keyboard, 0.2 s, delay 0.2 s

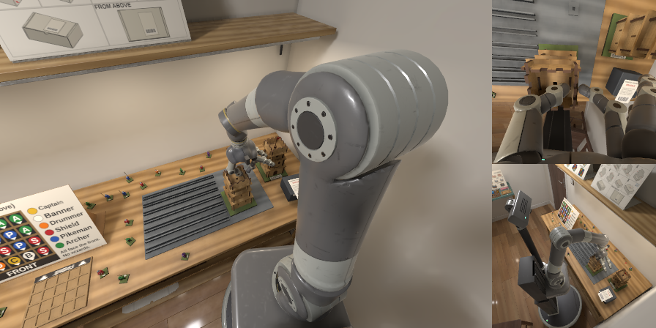R -6 596 460, 9 99 5, 90 -11 42, 15, tips 0 -20 176, 30 116 164, 0 18 178, -30 119 162. Base. Camera 1646, 0 77 64, 100 0 0

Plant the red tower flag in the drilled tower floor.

> r14 w1 index 0 1 0
